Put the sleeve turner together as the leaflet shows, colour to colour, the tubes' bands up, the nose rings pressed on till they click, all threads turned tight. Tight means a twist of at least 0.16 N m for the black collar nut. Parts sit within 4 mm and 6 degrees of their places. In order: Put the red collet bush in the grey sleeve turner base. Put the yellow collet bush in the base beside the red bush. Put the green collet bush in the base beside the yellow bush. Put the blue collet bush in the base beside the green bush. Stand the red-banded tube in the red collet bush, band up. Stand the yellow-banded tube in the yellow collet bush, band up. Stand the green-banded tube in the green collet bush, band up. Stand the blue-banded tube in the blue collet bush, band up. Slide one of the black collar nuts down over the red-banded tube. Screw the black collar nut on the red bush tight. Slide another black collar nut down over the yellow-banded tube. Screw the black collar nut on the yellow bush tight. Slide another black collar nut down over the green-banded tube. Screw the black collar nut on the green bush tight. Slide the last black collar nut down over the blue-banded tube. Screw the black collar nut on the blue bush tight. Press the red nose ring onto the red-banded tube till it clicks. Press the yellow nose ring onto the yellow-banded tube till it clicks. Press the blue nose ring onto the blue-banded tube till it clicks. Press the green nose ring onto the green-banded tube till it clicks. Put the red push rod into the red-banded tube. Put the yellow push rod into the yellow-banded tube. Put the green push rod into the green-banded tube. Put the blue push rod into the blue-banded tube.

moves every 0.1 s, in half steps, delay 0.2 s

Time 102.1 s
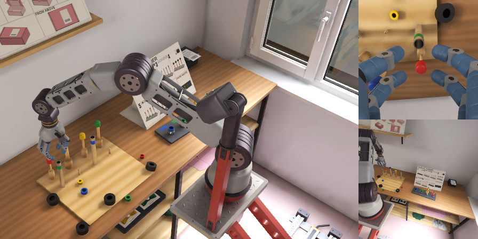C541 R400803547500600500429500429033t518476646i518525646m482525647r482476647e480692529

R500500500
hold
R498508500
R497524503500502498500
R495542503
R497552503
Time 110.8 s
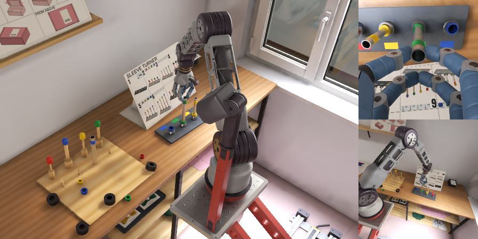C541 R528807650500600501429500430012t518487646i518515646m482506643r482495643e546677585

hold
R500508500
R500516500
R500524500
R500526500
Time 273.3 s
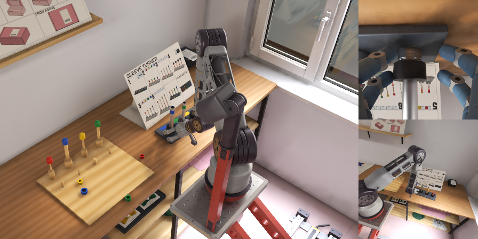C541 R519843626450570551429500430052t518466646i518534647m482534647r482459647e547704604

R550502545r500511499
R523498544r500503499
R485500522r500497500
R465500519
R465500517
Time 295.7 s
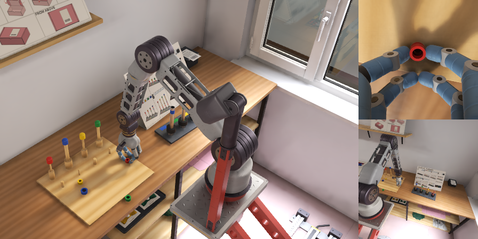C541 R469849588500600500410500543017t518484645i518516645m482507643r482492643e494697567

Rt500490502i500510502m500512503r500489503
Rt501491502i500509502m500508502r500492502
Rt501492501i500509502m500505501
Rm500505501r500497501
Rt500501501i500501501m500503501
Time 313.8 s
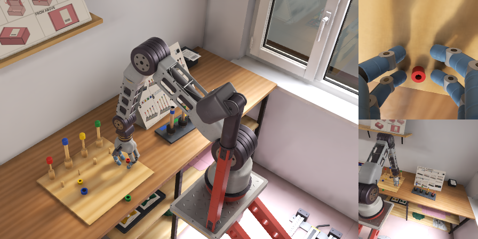C541 R466847580500600500409500542029t518478647i518523647m482525647r482475647e491695561

R514450534500494500500r500500499
R514466534
R511488528
R508502517
R504508507
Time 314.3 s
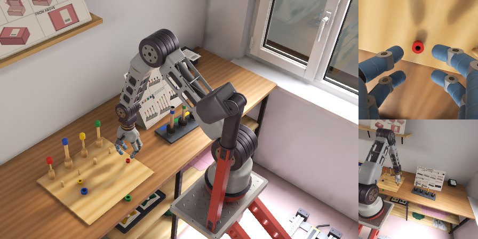C541 R469836586500600500408500539034t518475647i518525647m482525646r482475647e498687561

hold
hold
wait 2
R500500498
hold
R500500498
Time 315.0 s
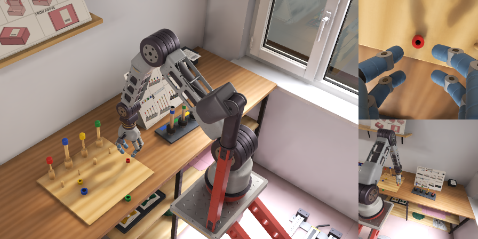C541 R470837587500600500408500539034t518475647i518525647m482525646r482475646e499688563

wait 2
R500518502500498500500
R501534504
R501548504
R500546502t500502500i500498500m500499500r500501500
R498538500t500501500i500499500
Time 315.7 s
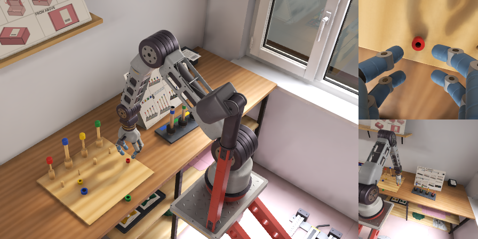C541 R470842587500600500408500539034t518475647i518525647m482525646r482475646e497692565

R500524500t500505498i500493498m500493498r500507498
R500512500t500501500i500499500m500499500r500501500
Ri500499500m500499500r500501500
Rt500505499i500492498m500492498r500508498
Rt500512496i500483494m500483494r500518494
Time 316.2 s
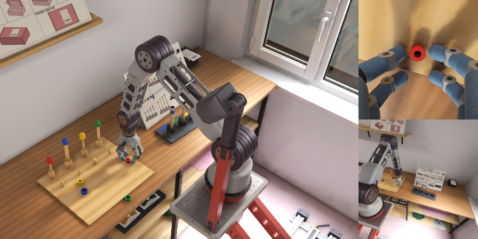C541 R470848588500600500408500539027t518478646i518520646m482521646r482478646e495696567

Rt500516495i500478492m500479492r500522492
Rt500513496m500484494
Rt500513496i500483494r500509497
Rt500514495i500482493m500491497r500509497
R500492500t500514495m500491497
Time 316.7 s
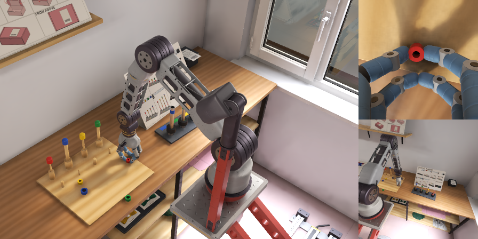C541 R470849588500600500408500539014t518484645i518513644m482506641r482494641e494697567

R500482500t500514494i500480491m500490496r500510496
R500470500
R500464500
R500468500
R500478500
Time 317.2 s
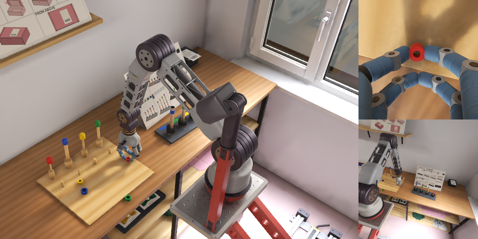C541 R470845588500600500408500539013t518485645i518513645m482505642r482494642e496694566

R500490500
hold
hold
hold
R500482502498498500500t500522490i500470484m500480489r500520489
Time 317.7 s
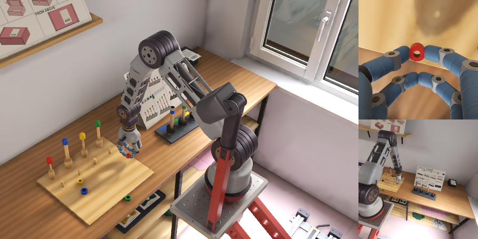C541 R470840588500600500408500539013t518485645i518513645m482505642r482494642e498690564

R503458503498496500500t500527486i500464478m500474483r500526483
R508432508500492500500t500528485i500463477m500473482r500527482
R512420514500488498500m500473482r500527482
R523410527500484498500
R534408539500482500500
R547416550500478500500
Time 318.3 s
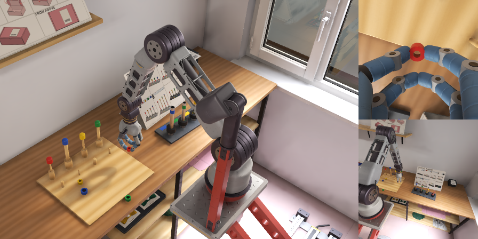C541 R471829589500600500406500534012t518485645i518513645m482504641r482495642e504681561

R553428559500476500500
R560442570500474498500
R565450575500474498500
R568462578500472498500
R570470578500470500500
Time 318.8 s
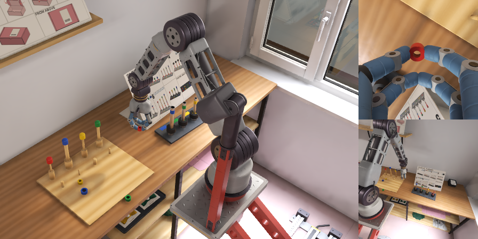C541 R483809602500600500401500515012t518485645i518513645m482504641r482495642e520669561

R571478580500468500500
R573484581500468500500
R574490583500468498500
R574494583500470500500
R574496583500470500500
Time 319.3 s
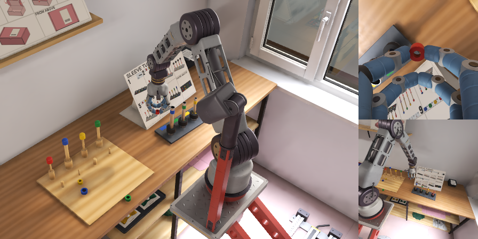C541 R500801622500600499401500488012t518485645i518513645m482504641r482495642e532668568

R574498583502468500500
R574500583501468498500
R574500583502470500500
R574502583500472500500
R573502581500472500500
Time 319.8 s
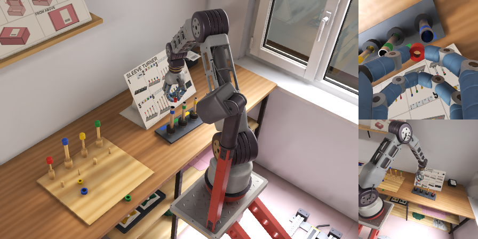C541 R519800643500600499408500462012t518485645i518513645m482504641r482495642e542673578

R571506582500474500500
R573510581500476500500
R573518581502478500500
R571524580502478500500
R563532571502482500500
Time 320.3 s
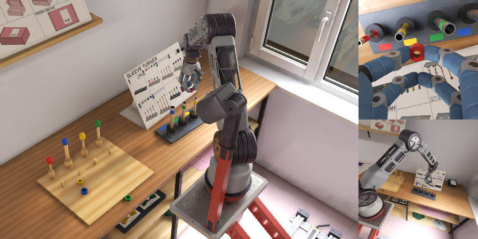C541 R538801664500600499419499441012t518485645i518513645m482504641r482495642e551682590

R553540559500486500500
R537544542500492500500
R523542527500496500500
R512534514502498500500
R505524505
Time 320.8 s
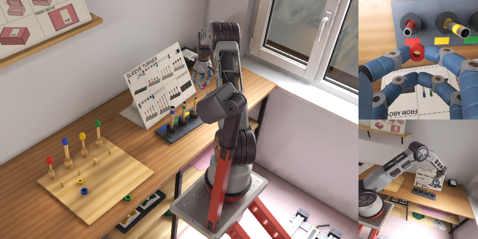C541 R553810680500600499428499430012t518485645i518513645m482504641r482495642e559696601

R500512502
R500504500
hold
hold
hold
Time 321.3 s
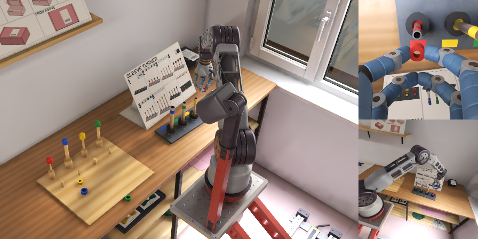C541 R554815682500600499429499430012t518485645i518513645m482504641r482495642e559700604

R503500497
R508502492
R512502489
R512502489
R510502491
R507504494
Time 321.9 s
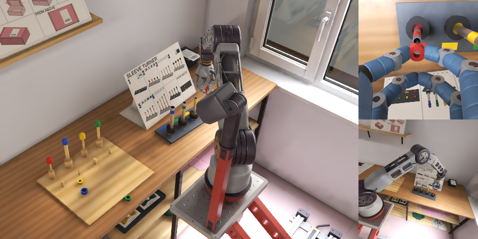C541 R556816680500600499429500430012t518485645i518513645m482504641r482495642e560699603

R503508495
R501510498
R502510500
R500510502
R500510500
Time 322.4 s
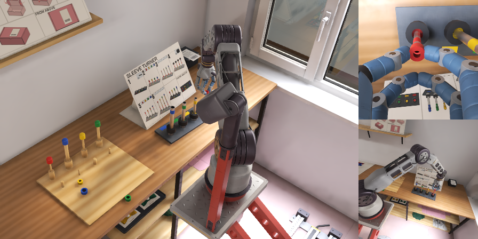C541 R557817679500600499429500430012t518485645i518513645m482504641r482495642e561698603

R500510500
R500506500
R500504500
hold
hold
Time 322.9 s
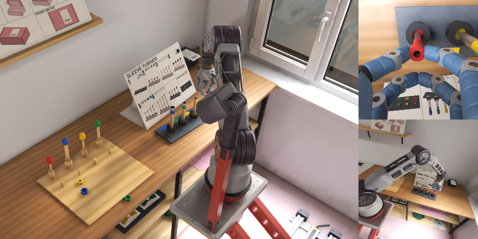C541 R557819679500600499429500430012t518485645i518513645m482504641r482495642e561700604

hold
R500506500
R500512500
R500516500
R500520500
R500520498
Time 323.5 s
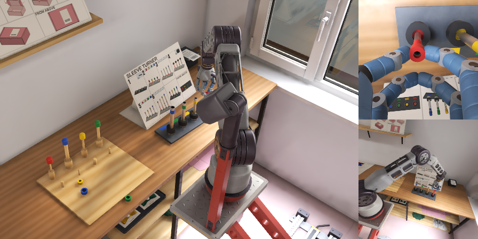C541 R557820679500600499429500430012t518486645i518513644m482504641r482495642e561700604

R500520498
hold
hold
R500508498
R500500498
R501496498
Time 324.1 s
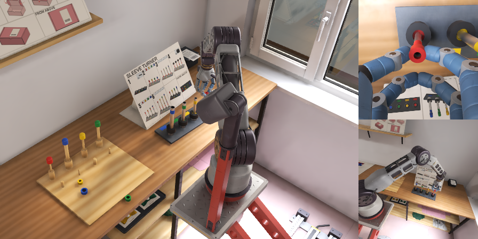C541 R557821680501600499429500430012t518486645i518513644m482504641r482495642e560701604

R501492498
hold
R500494500
hold
hold
